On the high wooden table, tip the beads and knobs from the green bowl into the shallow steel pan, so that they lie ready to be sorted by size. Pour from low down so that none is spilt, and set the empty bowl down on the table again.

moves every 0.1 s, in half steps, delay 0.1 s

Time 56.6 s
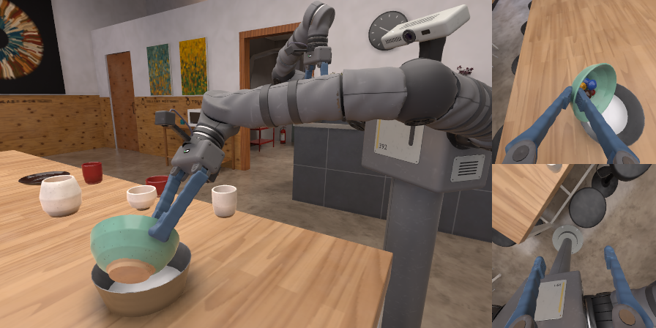C513 R552506487500600500473500596124e534477560 L459553351463569438434527570004e563498364

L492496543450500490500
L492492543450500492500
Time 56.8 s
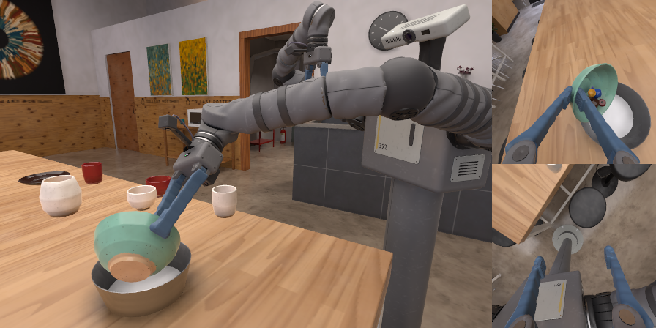C513 R552506487500600500473500596124e534477560 L458553355465558427435542564004e558497376

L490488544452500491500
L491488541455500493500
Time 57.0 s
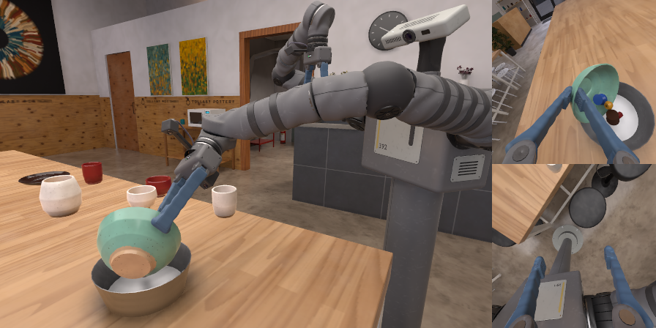C513 R552506487500600500473500596124e534477560 L457553358466551421436549559004e556497380

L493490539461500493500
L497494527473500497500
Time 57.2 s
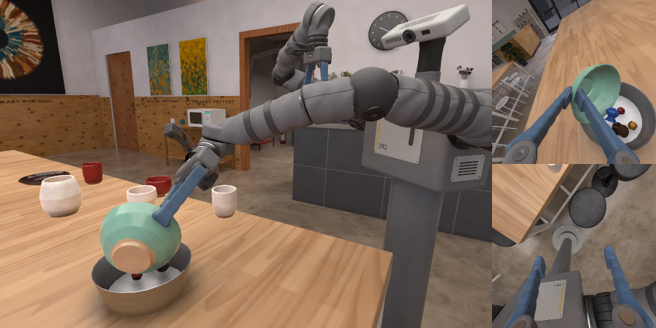C513 R552506487500600500473500596124e534477560 L457552362467539414438559551004e553500390

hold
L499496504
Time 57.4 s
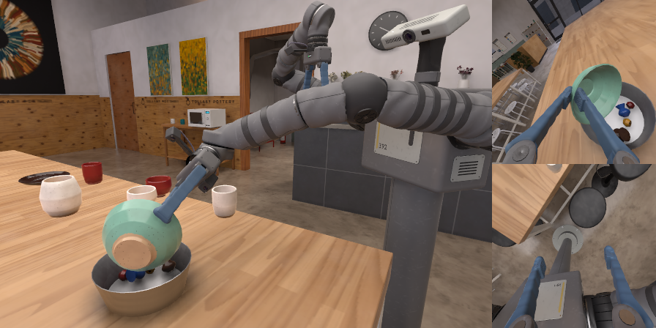C513 R552506487500600500473500596124e534477560 L456552364467535412438562548004e552501393

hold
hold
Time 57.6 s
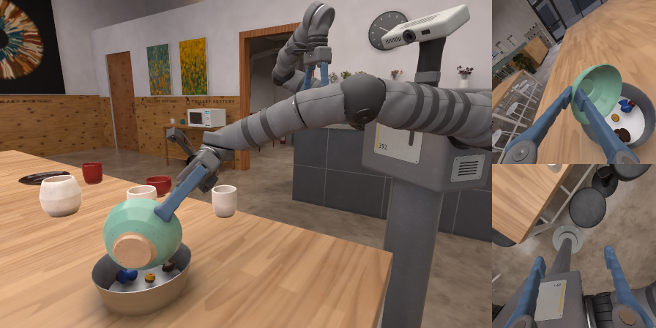C513 R552506487500600500473500596124e534477560 L456551364467534412438563547004e552501394

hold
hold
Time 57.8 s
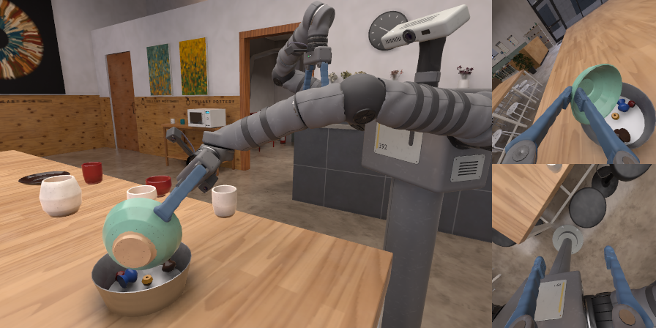C513 R552506487500600500473500596124e534477560 L456551364467534412438563547004e552501394

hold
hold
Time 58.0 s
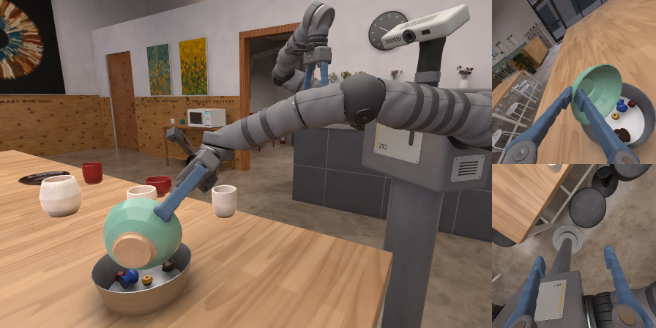C513 R552506487500600500473500596124e534477560 L456551364467534412438563547004e552501394

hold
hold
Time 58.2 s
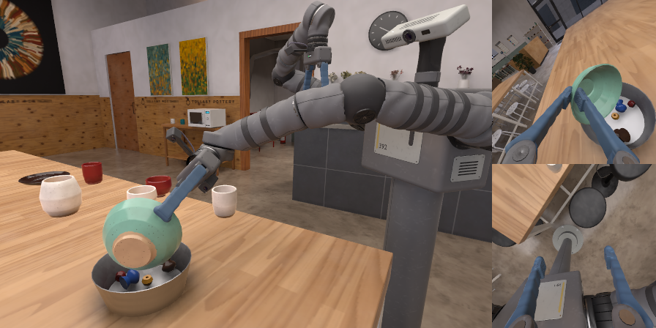C513 R552506487500600500473500596124e534477560 L456551364467534412438562548004e552501394

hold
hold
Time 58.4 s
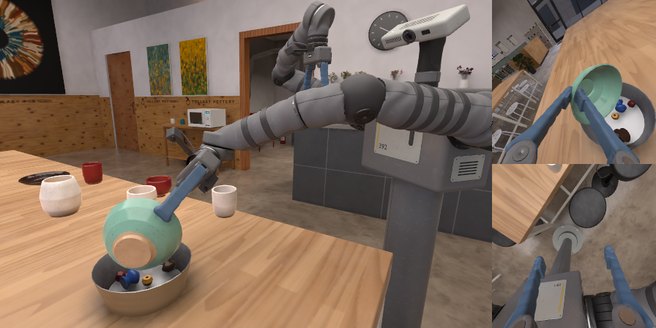C513 R552506487500600500473500596124e534477560 L456551364467534412438562548004e552501394

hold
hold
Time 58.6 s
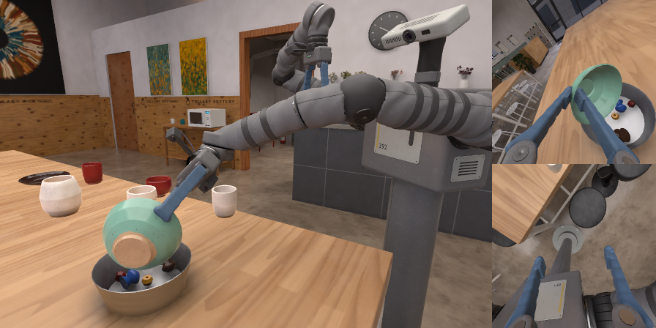C513 R552506487500600500473500596124e534477560 L456551364467534412438562548004e552501394

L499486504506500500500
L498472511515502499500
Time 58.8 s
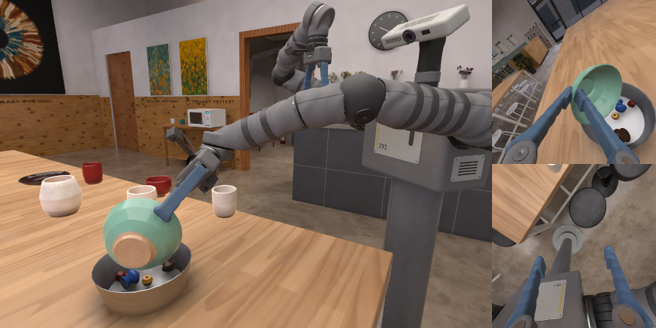C513 R552506487500600500473500596124e534477560 L456551364467534412438562548004e552501394

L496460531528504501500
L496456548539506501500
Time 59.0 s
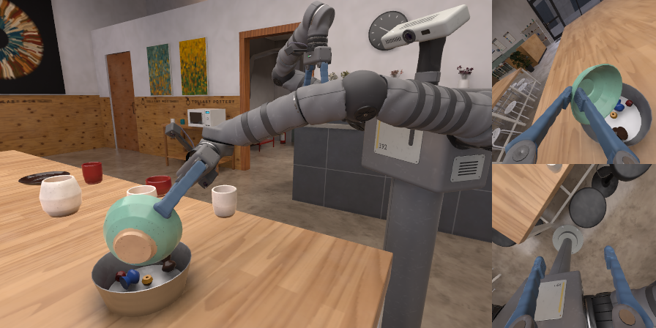C513 R552506487500600500473500596124e534477560 L456549365467538414439561551004e552500393

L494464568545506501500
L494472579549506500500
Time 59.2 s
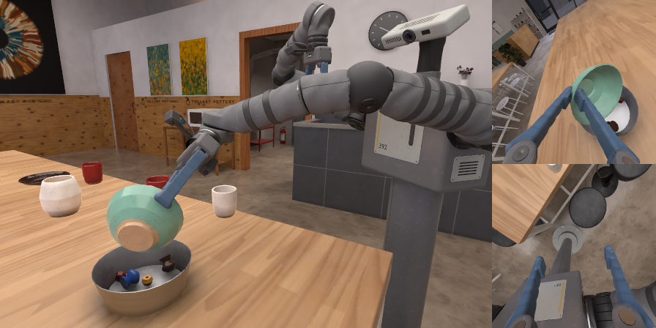C513 R552506487500600500473500596124e534477560 L456545370465551421440552560004e554494391

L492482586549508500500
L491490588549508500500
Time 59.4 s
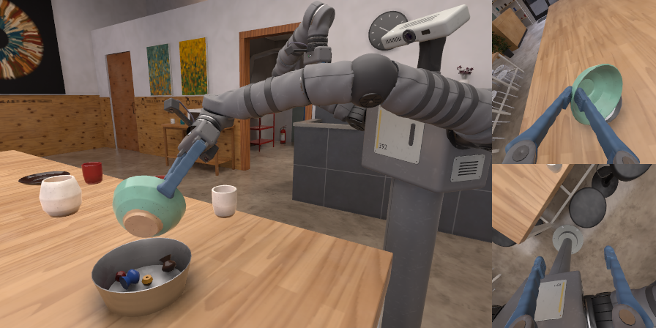C513 R552506487500600500473500596124e534477560 L455544375465559427441546566004e554492391

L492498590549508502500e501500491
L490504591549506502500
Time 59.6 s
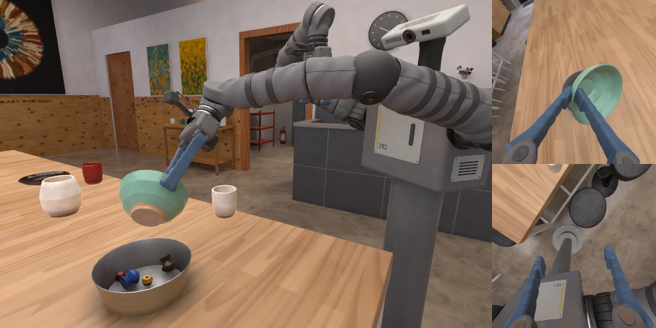C513 R552506487500600500473500596124e534477560 L455543385463570439443534575004e555491390

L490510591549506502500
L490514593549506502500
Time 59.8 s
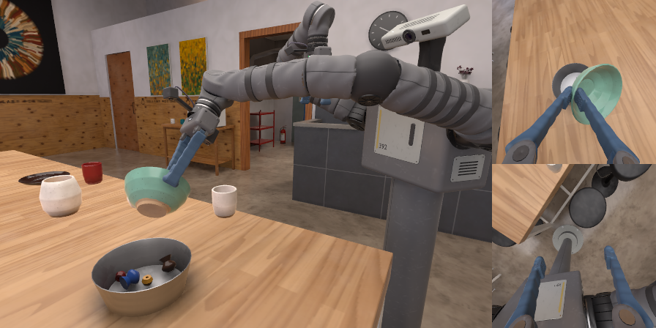C513 R552506487500600500473500596124e534477560 L454544392462578450444524579004e555492390

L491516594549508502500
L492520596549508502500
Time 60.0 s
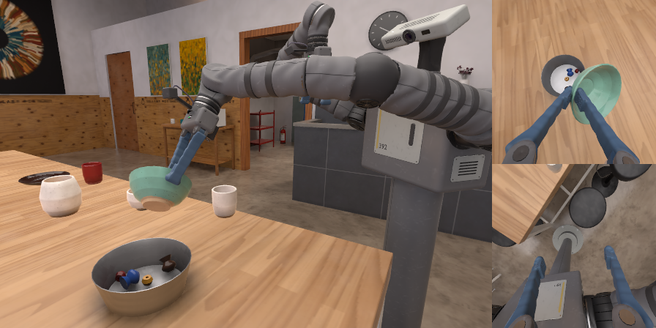C513 R552506487500600500473500596124e534477560 L453545398462583459445515582004e555492390

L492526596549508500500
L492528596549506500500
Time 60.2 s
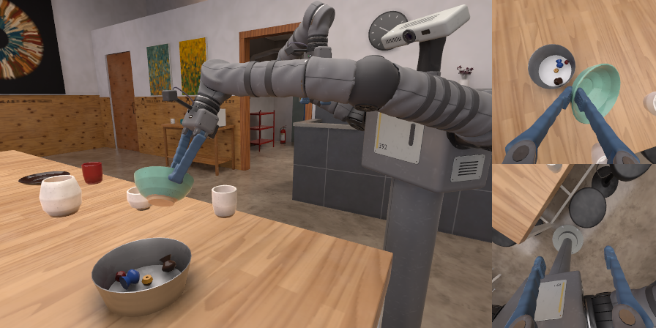C513 R552506487499600500473500596124e534477560 L453547405461588472447504585004e554494389

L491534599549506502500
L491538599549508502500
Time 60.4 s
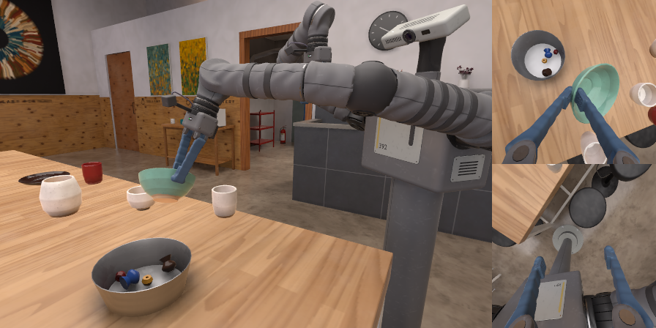C513 R552506487499600500473500596124e534477560 L452549413461591484448493585004e554496389

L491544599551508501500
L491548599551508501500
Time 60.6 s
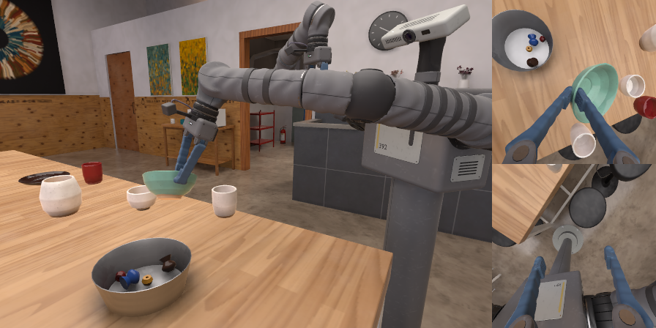C513 R552506487499600500473500596124e534477560 L452552421461592498450481585004e553500389

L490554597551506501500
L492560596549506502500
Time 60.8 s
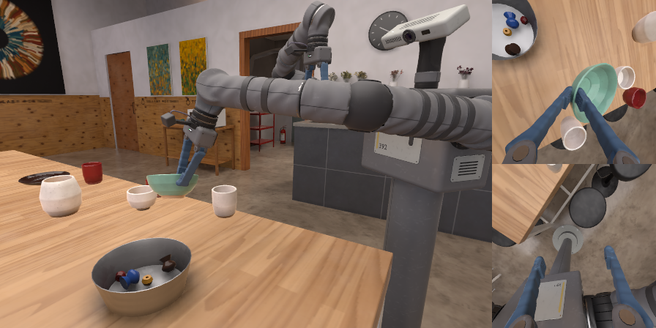C513 R552506487499600500473500596124e534477560 L451558431461591515452466581004e552507388

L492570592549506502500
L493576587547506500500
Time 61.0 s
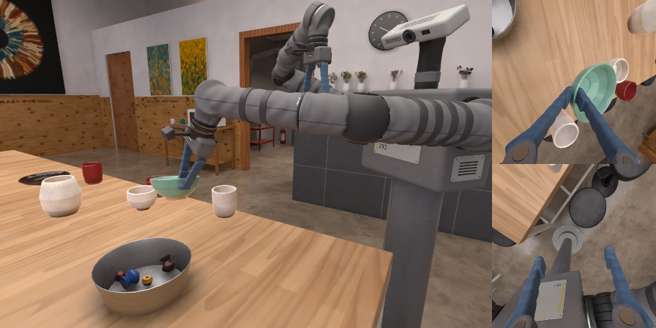C513 R552506487499600500473500596124e534477560 L450563439462588528453456577004e552513388

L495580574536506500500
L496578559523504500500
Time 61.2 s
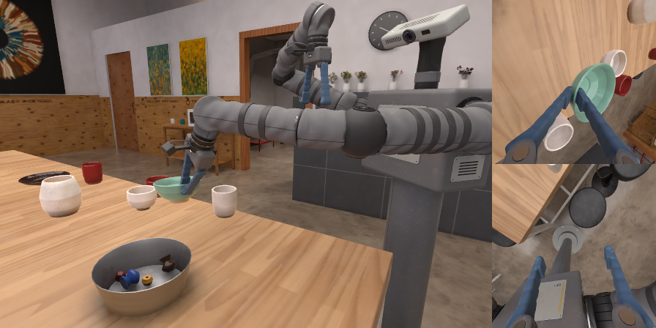C513 R552506487499600500473500596124e534477560 L450569445463584539454447572004e551520389

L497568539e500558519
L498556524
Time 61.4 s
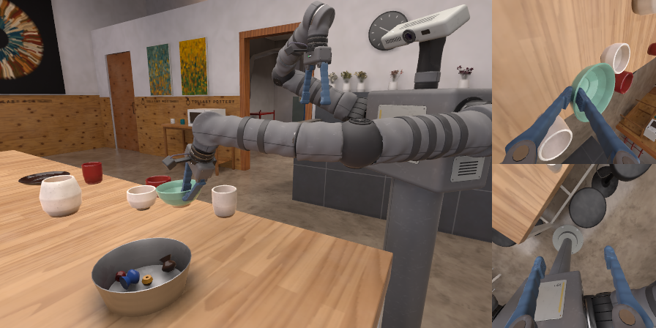C513 R552506487499600500473500596124e534477560 L449574449463583542455445570004e551523390

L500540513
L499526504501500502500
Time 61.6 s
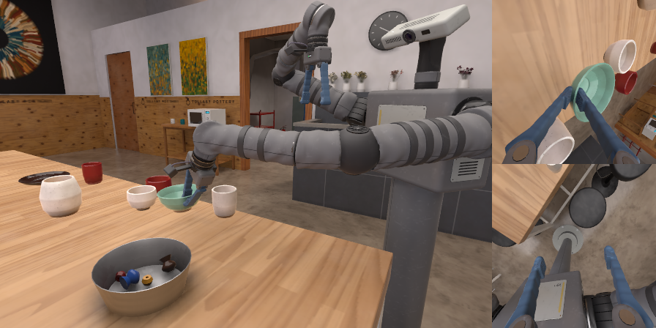C513 R552506487499600500473500596124e534477560 L449579450463583543455444569004e551527392

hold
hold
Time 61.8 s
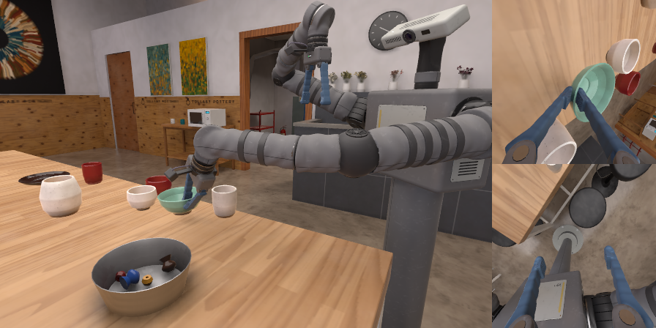C513 R552506487499600500473500596124e534477560 L449580451463582543455444569004e551528393

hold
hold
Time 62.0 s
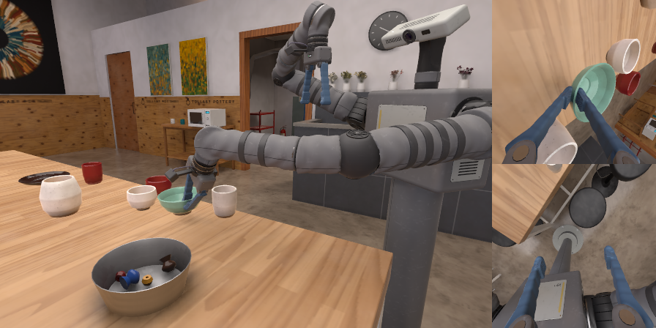C513 R552506487499600500473500596124e534477560 L449581451462582543456443569004e551529392

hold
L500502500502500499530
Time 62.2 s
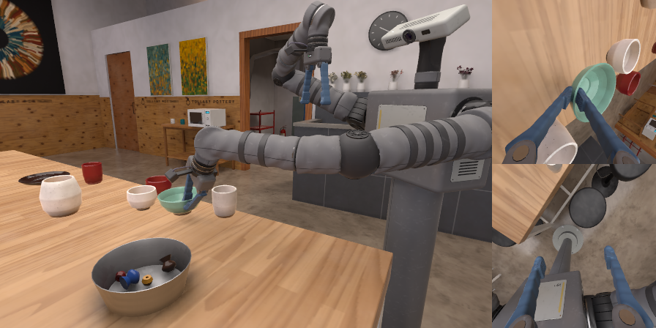C513 R552506487499600500473500596124e534477560 L449581451462582543456443569004e551529392

hold
hold
